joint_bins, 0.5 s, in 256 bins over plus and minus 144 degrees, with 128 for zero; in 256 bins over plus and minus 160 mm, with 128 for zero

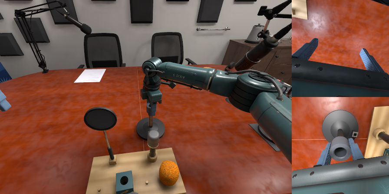R joints 89 17 -90 69 -90 89 130, 550 -71 135, -1 0 -100, -98 -21 0, 42. L joints 132 71 -110 100 -74 107 -152, 401 399 314, 0 0 -100, 0 100 0, 110. Torso joints 329. Base. Camera 116 -8 523, 81 -7 -58, -9 -100 0

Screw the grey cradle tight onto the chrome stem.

128 128 128 128 128 128 126 138 128 128 128 128 128 128 128 255 128 128 128 128
